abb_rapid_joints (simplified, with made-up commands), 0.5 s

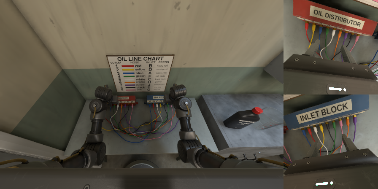R joints 19 -3 -2 99 -12 -103 13, 564 -210 136, 27 0 -96, 2 -100 0, 70. L joints 17 -3 0 102 -17 -102 17, 555 222 137, 29 0 -96, 2 -100 0, 70. Torso joints 930. Base. Head 0 50. Camera 125 0 771, 64 0 -77, 0 -100 0
T_ROB_R: MoveAbsJ [19.3,-3.0,-2.4,98.6,-12.1,-102.6,13.4], v10, fine, tool0;
T_ROB_R: g_MoveTo 70.3;
T_ROB_L: MoveAbsJ [17.3,-3.3,0.5,101.6,-16.9,-102.3,17.4], v10, fine, tool0;
T_ROB_L: g_MoveTo 69.7;
Set_torso [929.8];
Set_base [0.0,0.0,0.0];
Set_head [0.1,50.5];

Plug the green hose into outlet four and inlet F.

T_ROB_R: MoveAbsJ [14.5,-2.7,-5.8,110.0,-12.4,-104.6,16.4], v100, fine, tool0;
T_ROB_L: MoveAbsJ [13.4,-4.5,-1.5,111.8,-18.7,-105.5,20.5], v100, fine, tool0;
